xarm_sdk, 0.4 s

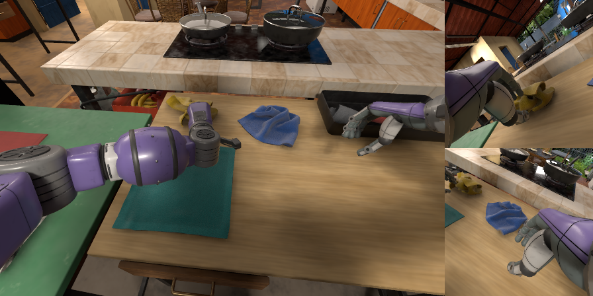R 480 -312 972, -3 29 -96, 99 11 0, 41, tips 15 19 124, 21 75 125, 4 75 125, -13 75 121. L 657 64 883, 59 12 -80, -79 -14 -60, 30, tips 15 -24 124, 21 -69 125, 4 -70 125, -13 -70 122. Base. Head 0 49. Camera 166 0 1306, 66 0 -75, 0 -100 0
right.set_servo_cartesian([479.6, -311.6, 972.4, 180.0, -17.3, 96.1])
right.set_gripper_position(361)
right.move_thumb(14.7, 18.9, 124.0)
right.move_index(21.2, 74.7, 125.0)
right.move_middle(4.2, 74.6, 124.9)
right.move_ring(-12.7, 74.9, 121.3)
left.set_servo_cartesian([656.6, 64.0, 882.6, -143.1, 0.7, -79.2])
left.set_gripper_position(267)
left.move_thumb(14.9, -24.5, 124.3)
left.move_index(20.9, -69.3, 125.1)
left.move_middle(3.6, -69.8, 125.2)
left.move_ring(-12.6, -70.0, 121.6)
base.move(0.0, 0.0, 0.0)
head.move(0.1, 48.7)

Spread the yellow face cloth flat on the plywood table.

right.set_servo_cartesian([479.6, -311.5, 972.4, 180.0, -17.3, 96.1])
right.move_thumb(14.7, 18.7, 124.3)
right.move_middle(4.6, 75.1, 124.8)
right.move_ring(-12.8, 74.6, 121.5)
left.set_servo_cartesian([683.6, 58.7, 866.9, -138.0, 0.5, -76.3])
left.set_gripper_position(269)
left.move_thumb(14.5, -24.1, 123.9)
left.move_index(20.8, -69.1, 125.2)
left.move_middle(3.6, -69.4, 124.7)
left.move_ring(-12.7, -69.9, 121.6)
base.move(0.0, -0.2, 0.0)
